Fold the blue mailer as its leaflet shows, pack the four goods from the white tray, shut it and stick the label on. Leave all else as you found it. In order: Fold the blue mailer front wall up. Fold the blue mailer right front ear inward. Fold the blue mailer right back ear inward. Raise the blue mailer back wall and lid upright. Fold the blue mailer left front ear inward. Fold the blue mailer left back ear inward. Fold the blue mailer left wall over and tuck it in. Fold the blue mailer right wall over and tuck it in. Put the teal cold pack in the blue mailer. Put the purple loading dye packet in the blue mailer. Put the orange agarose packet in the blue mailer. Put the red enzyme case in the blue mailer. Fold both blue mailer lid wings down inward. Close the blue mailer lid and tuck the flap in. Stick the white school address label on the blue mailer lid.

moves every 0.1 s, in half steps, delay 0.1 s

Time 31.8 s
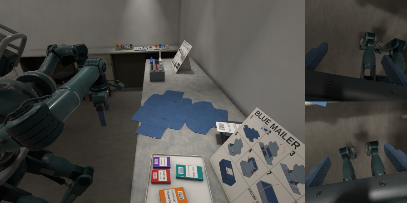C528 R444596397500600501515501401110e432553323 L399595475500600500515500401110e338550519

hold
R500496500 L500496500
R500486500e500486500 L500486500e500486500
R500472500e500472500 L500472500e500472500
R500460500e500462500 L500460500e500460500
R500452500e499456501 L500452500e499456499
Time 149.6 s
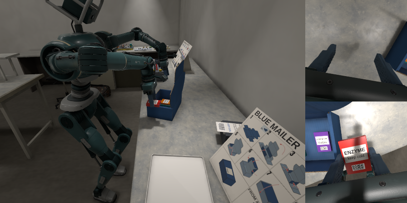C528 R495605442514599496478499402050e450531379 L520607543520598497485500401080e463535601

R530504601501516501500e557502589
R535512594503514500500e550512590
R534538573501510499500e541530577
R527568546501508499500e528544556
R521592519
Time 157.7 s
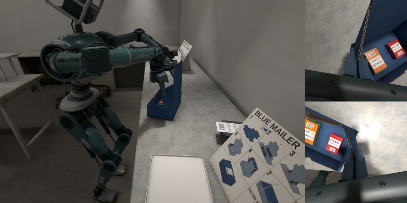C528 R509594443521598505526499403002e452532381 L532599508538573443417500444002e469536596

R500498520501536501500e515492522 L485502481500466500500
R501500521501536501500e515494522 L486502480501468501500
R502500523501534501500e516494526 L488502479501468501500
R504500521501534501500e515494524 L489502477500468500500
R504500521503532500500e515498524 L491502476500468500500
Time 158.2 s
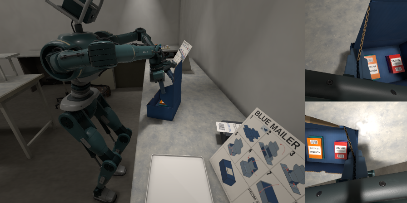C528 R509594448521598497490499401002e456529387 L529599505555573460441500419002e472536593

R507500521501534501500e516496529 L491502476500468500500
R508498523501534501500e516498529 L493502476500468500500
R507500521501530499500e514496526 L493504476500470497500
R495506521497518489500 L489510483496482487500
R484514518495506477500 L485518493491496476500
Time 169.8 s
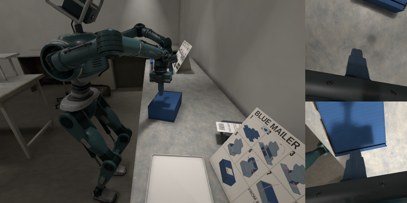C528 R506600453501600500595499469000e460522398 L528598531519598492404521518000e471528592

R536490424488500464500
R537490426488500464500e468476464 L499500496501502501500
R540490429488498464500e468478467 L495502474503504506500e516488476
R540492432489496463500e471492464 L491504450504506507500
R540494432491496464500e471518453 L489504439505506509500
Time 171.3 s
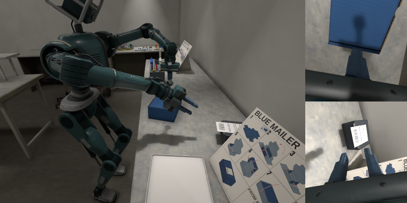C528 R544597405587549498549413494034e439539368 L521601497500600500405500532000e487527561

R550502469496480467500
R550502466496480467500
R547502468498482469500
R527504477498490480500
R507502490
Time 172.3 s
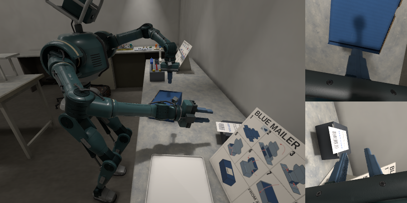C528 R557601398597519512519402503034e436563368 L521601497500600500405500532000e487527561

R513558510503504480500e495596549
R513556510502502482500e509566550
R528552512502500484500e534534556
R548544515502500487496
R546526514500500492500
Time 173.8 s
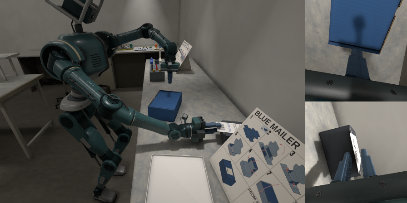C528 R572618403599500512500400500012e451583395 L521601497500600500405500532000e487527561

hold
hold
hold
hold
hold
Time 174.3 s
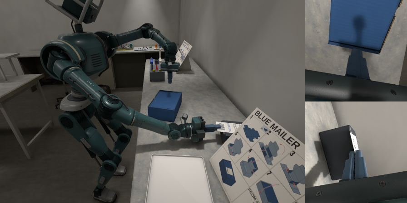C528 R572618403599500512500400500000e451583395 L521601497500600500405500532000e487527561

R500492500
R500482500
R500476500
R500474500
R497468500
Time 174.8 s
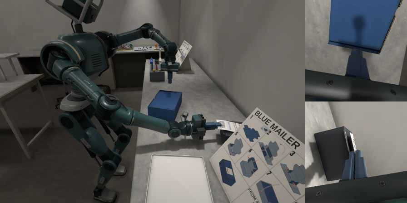C528 R572614403599500512500400500000e450582392 L521601497500600500405500532000e487527561

R494458500
R493454498
R494456500
R496470501
hold
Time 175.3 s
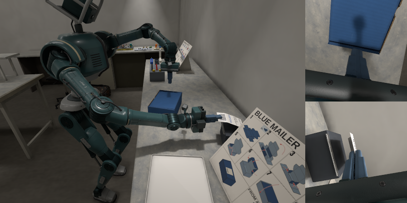C528 R570604403599500511500400500000e445581385 L521601497500600500405500532000e487527561

hold
hold
R477490511500502500500e478508483
R454480522501504501500e458510465
R441478526501504501500e456498457
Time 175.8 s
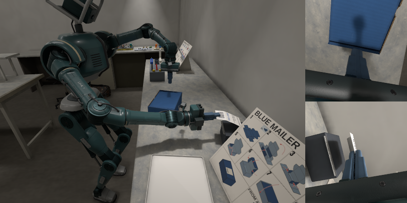C528 R567602405599500510500400500000e443581383 L521601497500600500405500532000e487527561

R434476533500506503500e464480454
R424476542501506504500e466472455
R418480551503506506500
R418484553503504506500
R422490561501502504500
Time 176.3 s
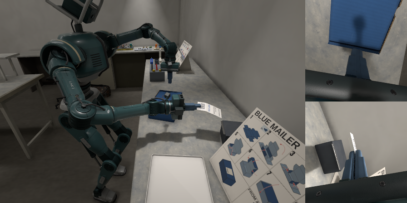C528 R547596415600505505505400498000e433577372 L521600497500600500405500532000e487526561

R425494563501502504500
R426496568501502504500e494506500
R428498569501500504500e501508504
R432500571501500504500
R432502573501500504500
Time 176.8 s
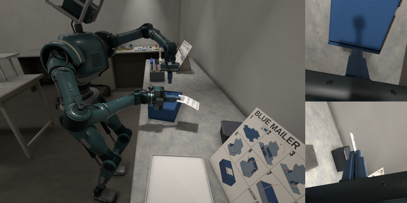C528 R527595433599510504510401497000e429578370 L521601497500600500405500532000e487527561

R435500576503500503500
R436502578 L500500497
R443504579501500501500 L501504475e506496472
R447508584500500503500 L501510446
R456510587e532542569 L500510431
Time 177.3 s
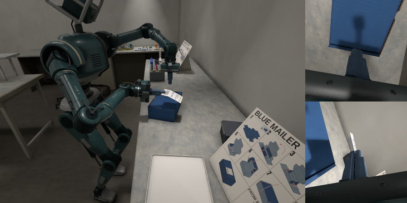C528 R510596454599512504512401496000e432587379 L521601494500600500405500532000e487526559

R463518588e531542576 L499510429
R477542572e513540565 L500510431
R489564549e498534547 L500512431
R495548524 L500510428
R498518507 L499510432
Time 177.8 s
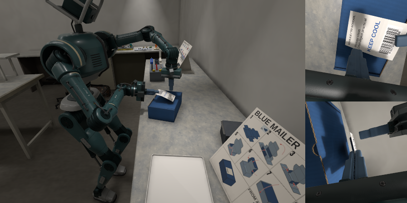C528 R503606472599513504513401496000e437598395 L521604475499600500405499532000e489529542

L500506456
hold
hold
hold
R500512500501502501500 L500520500
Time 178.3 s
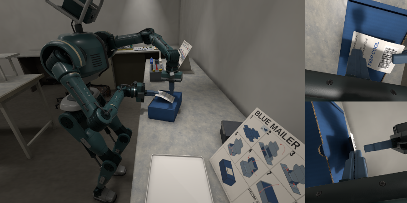C528 R503607473599513504513401496000e437599396 L521605467500600500405500532000e489532533

R499524499501504501500 L500540503
R499528499500504500500 L500550503e502520496
R500526497499504499500 L500546503
R499518499 L499538501
L499530501
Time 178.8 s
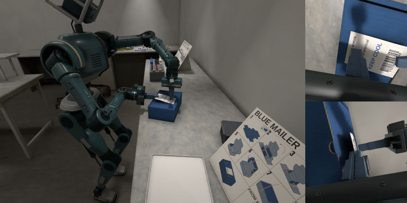C528 R502613472599513501513401496000e435601398 L520616468500600500405500532000e490536532

L500522500
L500524500
L500524500
L500524500
hold
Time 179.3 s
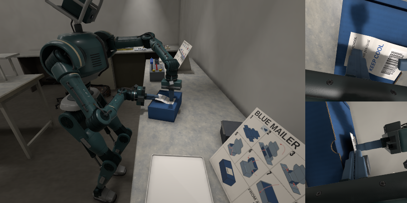C528 R502613472599513501513401496000e435601398 L521618468500600500405500532000e490539532

R500498500501500501514
R500494500
R500492500
R503494500
R501498499
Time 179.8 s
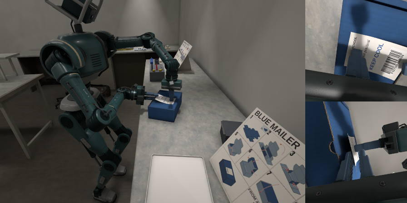C528 R502612472599513501513401495014e435601398 L521618468500600500405500532000e490539532

R487500498
R473502498
R468500498
R468496498501500501500 L500522500501500501500
R475474491504500510500e499496490 L500506500
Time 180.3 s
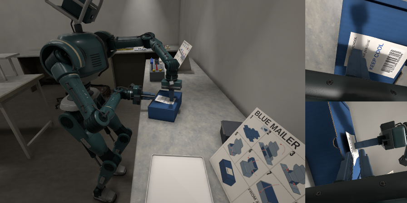C528 R496611472599513501513401495014e433602397 L521618468500600500405501532000e490539532

R485456484507500519500e509486486 L493490501
R495464489505500514500 L464486512
L437490521e501468538
R499498501 L453506517
L483518505
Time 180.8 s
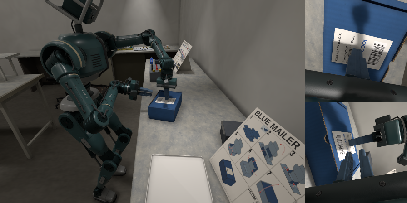C528 R493605470597523501523403492014e433601395 L512616471500600500405500532000e490535536

L499524499
L500522500
L500522500
hold
hold
L499520501
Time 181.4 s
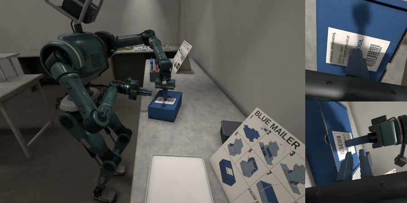C528 R492605470598522501522403492014e433601395 L512618471501600500405501532000e490535537

L500504500
L496488501
L479484507
L463488513e498478518
L456498515e498480518
L459502515e498486516
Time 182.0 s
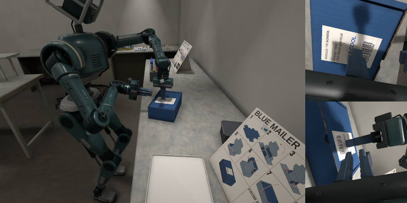C528 R493605470597522501522403492014e433601395 L507616472500600500405500532000e490533540

L473510509e500498508
L490520504e501508501
L500524500e502510496
L501522499
L501520499
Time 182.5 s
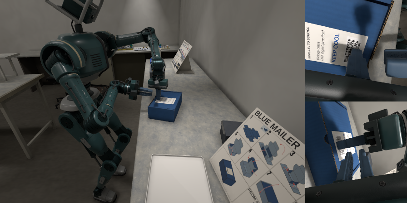C528 R493605470597522501522403492014e433601395 L501618474500600500405500532000e490532541

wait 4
L501522499
hold
R504502499
hold
hold
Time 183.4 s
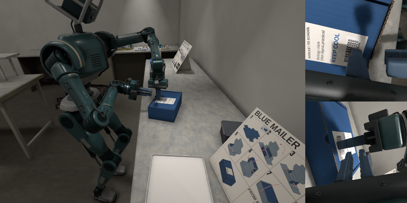C528 R493605470598522501522403492014e433601395 L501618474500600500405500532000e490532541

R504502499
hold
R502500493501500501526 L500514500500500500540
R499494465501500507500 L501478504500498500500
R496486435504500513500 L501438516500496500500
R496480421505500514500 L500422544499490499500
R500482417505500514500e468444417 L498434574497484497500e481452582
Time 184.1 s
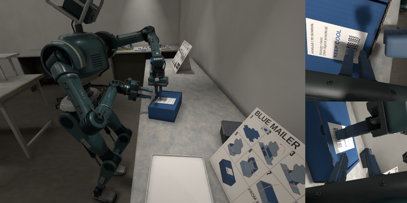C528 R493604463596527502527404490038e431598388 L502612476500600500405500530016e489529544

R507486418504500513500e465436420 L499456595497480497500e474460594
R512488417504500513500e461432427 L499468600499478496500e468472600
R515490417505500514500 L499474603499476496500e462482602
R517490420505500514500 L499478603497476494500e455488601
R519490421504500513500 L499478603497476494500e448496599
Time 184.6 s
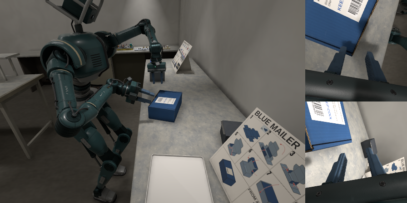C528 R494600440592539503539409486040e420581367 L501600500505600498401505512040e482520570

R517490425504500513500 L498480596499480496500e446502588
R511494451 L499488559499488499500
L501496521
L501502501
hold
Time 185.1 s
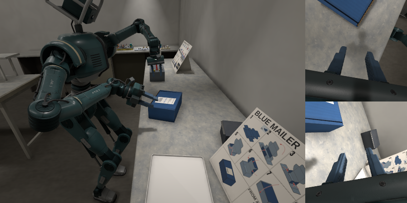C528 R498597425588547505547413483040e411568358 L501595519508600496400508498040e471520588

hold
L500500500
R499500501
hold
R499500501
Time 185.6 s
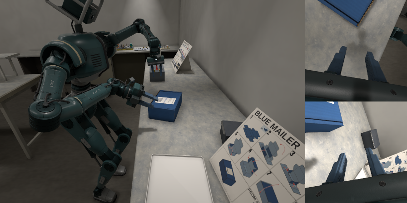C528 R497597426588547505547413483040e411568358 L501596519508600497400508498040e471520588

hold
hold
hold
hold
hold
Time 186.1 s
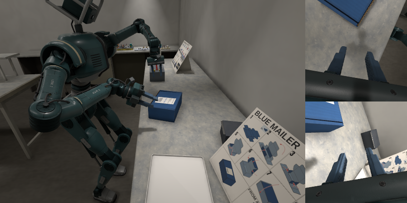C528 R497597426588547505547413483040e411568358 L501596519508600497400508498040e471520588

done
